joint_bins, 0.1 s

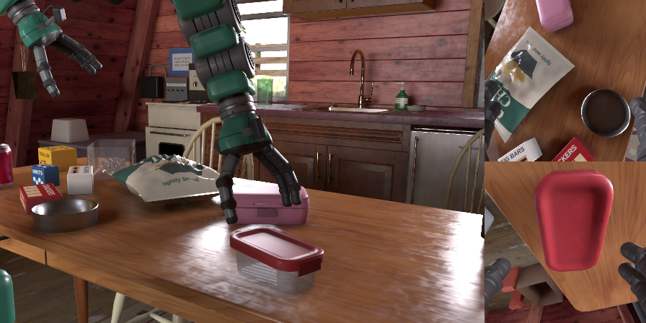R joints 11 8 5 29 -42 17 40, 476 -444 126, -11 -35 -93, 90 -43 5, 110, tips 0 -64 146, 12 62 146, -12 63 147. L joints -12 2 12 27 0 13 6, 582 53 327, 37 -44 -82, -93 -12 -35, 126, tips 0 75 145, 12 -74 147, -12 -74 147. Camera -184 -720 321, 89 42 -17, 43 -90 1

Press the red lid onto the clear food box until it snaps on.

132 124 131 130 128 127 126 221 128 128 128 128 128 128 128 128 128 128 128 128 128 128 128 128 255 128 128 128 128 128 128 128 128 128
